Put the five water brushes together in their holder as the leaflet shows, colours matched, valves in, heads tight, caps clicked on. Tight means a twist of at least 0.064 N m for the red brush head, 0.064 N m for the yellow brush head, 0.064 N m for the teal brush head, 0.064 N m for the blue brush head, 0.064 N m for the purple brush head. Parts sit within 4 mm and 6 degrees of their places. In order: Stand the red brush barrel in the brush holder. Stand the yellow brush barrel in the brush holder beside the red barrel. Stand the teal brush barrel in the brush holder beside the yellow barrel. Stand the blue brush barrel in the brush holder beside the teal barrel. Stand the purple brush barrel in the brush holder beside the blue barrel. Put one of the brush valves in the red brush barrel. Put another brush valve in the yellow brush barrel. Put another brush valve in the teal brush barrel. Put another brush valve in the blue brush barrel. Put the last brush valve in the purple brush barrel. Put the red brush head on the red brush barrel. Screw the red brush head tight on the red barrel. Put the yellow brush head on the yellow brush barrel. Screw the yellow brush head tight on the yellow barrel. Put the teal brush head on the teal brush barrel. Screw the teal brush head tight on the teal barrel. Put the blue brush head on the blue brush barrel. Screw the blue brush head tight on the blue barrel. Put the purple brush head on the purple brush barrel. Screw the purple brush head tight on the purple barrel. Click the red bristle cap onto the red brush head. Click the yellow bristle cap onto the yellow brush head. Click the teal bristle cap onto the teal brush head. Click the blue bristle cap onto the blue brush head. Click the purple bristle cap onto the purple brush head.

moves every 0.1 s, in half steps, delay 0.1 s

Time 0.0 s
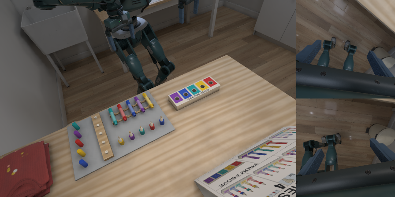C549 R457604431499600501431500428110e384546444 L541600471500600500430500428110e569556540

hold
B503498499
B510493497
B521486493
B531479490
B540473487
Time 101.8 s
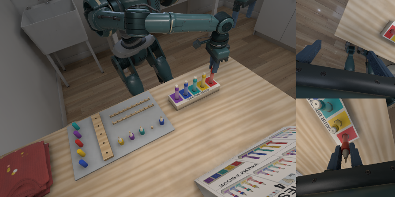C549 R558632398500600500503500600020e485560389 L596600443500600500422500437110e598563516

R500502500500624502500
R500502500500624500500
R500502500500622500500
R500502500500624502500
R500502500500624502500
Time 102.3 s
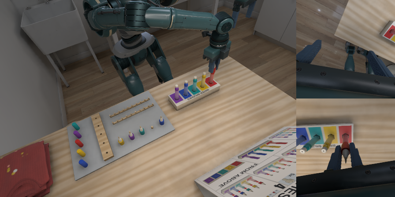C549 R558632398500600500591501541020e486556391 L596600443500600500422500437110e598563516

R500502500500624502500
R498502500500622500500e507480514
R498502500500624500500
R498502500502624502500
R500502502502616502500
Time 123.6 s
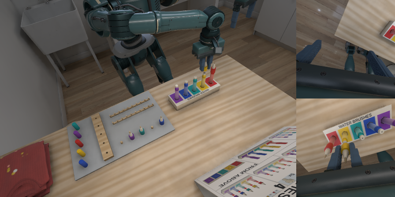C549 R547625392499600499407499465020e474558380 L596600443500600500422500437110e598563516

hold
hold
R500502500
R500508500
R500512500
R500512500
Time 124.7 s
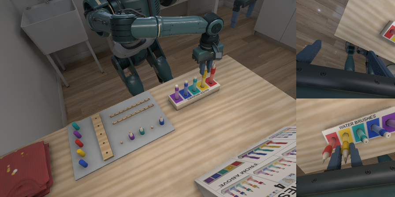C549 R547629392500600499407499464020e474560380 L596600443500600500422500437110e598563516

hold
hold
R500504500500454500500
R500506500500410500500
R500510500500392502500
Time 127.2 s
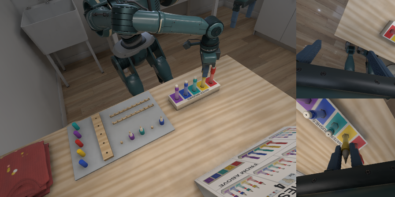C549 R547631392499600500531500595020e476554383 L595600443500600500422500437110e598563516

R500508500500626500500
R500508500500626500500
R500508500500628500500
R500508500500628500500
R502508500500626502500e511478519
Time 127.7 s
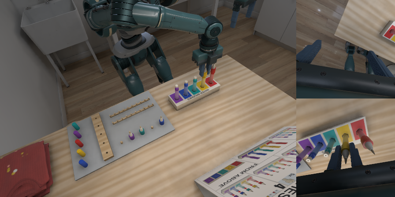C549 R547632392499600500599501513019e477549386 L595600443500600500422500437110e598563516

R502508500500624502500e513476523
R500508500500626500500e507490510
R500508500500628500500e502494506
R500508500500620500500
R500508500500576500500
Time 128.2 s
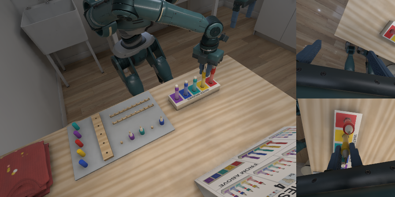C549 R547632392499600499557500418019e480545390 L595600443500600500422500437110e598563516

R500508500500530500500
hold
hold
R500504500500502500510
R500502500500494500500
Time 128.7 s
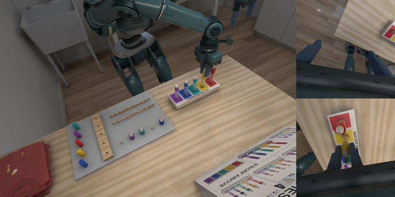C549 R547632392499600499546500411023e480544390 L596600443500600500422500437110e598563516

R500500500500452500500
R500498500500406498500
R498498498500382498500
R500500498500378500500
R500500500500376500500
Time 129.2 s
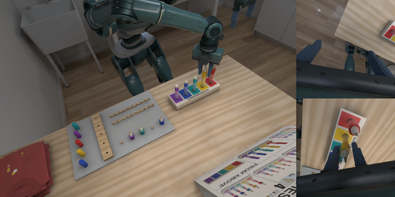C549 R547632392499600500595501470029e478548386 L596600443500600500422500437110e598563516

R500500500500378500500
R500500500500376500500
R500500498500378500500
R500500498500376500500
R500500500500376498500e496512492
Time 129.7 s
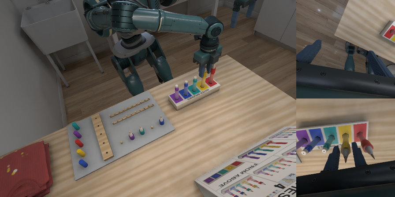C549 R547631392499600500569501572029e476554383 L596600443500600500422500437110e598563516

R500500500500376498500
R500500500500376500500
R500502500500376500500
R500500500500378500500
R500500500500378500500
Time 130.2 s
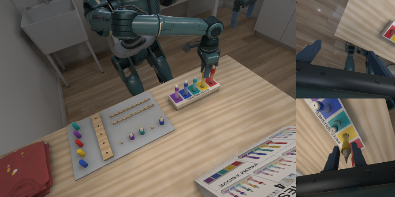C549 R547632392499600500465500594029e475559381 L596600443500600500422500437110e598563516

R500500500500376500500
R500500500500376498500e498508496
R500500500500376500500
R500500500500378500500
R500502500500378500500
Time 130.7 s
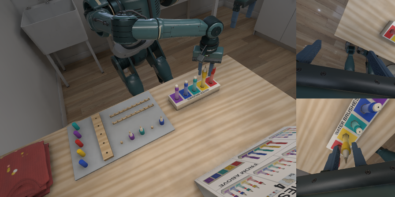C549 R547631392499600500400499510029e475562380 L596600443500600500422500437110e598563516

R500500498500376500500
R500500500500384500486
R500500500500426500500
hold
R500500500500496500500
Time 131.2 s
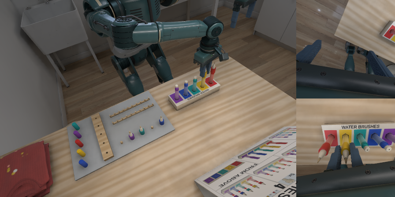C549 R547632392499600500422499437020e474565379 L596600443500600500422500437110e598563516

R500500500500508500500
R500500500500550500493e500490502
R500500500500596500504
R500500502500618500500
R500500500500622500500
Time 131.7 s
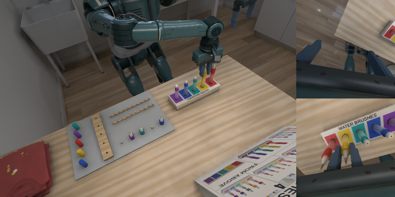C549 R547632392499600500401499489020e475563379 L596600443500600500422500437110e598563516

R500500500500622500500
R502500500500624500500e502482506
R502500500500624500500
R502500500500624498500
R500500500500624498500
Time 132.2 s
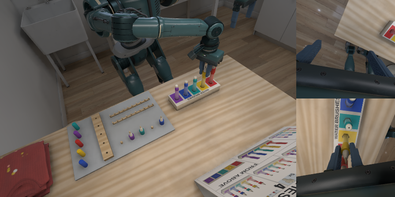C549 R547632392499600500446499584020e475559381 L596600443500600500422500437110e598563516

R500500500500624500500
R500500500500624500500
R502500500498624500500e505478510
R502500500500624500500
R500500500500622500500
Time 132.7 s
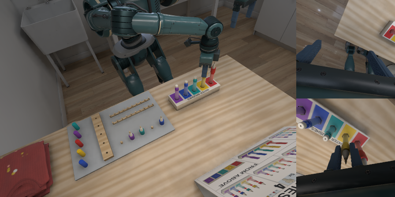C549 R547632392499600500552501585020e476555382 L596600443500600500422500437110e598563516

R500500500500624500500
R500502500500624500500
R500502500500624500500e509476516
R500502500500624500500
R500502500500622500500
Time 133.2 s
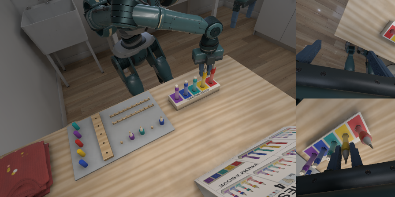C549 R547632392499600499599501490020e477549386 L596600443500600500422500437110e598563516

R500502500500622500500
R500502500502624500500
R502502500502616500500
R502502500500574500500
R500502500500528500500
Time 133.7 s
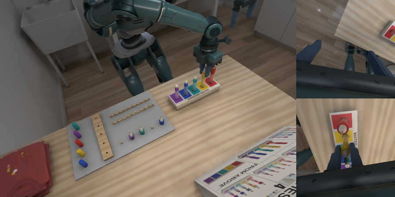C549 R547632392499600500547500412020e479545389 L596600443500600500422500437110e598563516

hold
hold
R500500500500498500510
hold
hold
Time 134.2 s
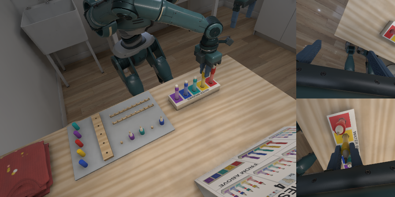C549 R547632392499600500545500411029e479545389 L596600443500600500422500437110e598563516

hold
R500498500500474500500
R500498500500426500500
R500500500500390500500
R500502500500378500500
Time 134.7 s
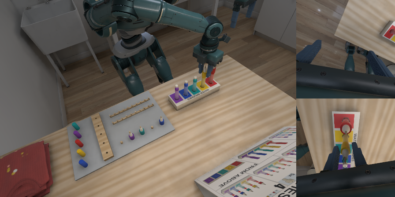C549 R547632392499600500580501440030e478547387 L596600443500600500422500437110e598563516

R500500500500378498500
R500500498500378498500e493514488
R500500500500376500500
R500500500498376500500
R500500500500376500500
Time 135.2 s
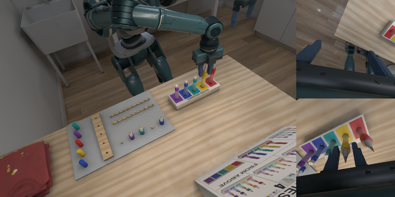C549 R547632392499600500589501546030e477552384 L596600443500600500422500437110e598563516

R500500498500378500500
R500500498500378498500
R500500500500378498500
R500500500500376500500
R500500500500376500500e500512496
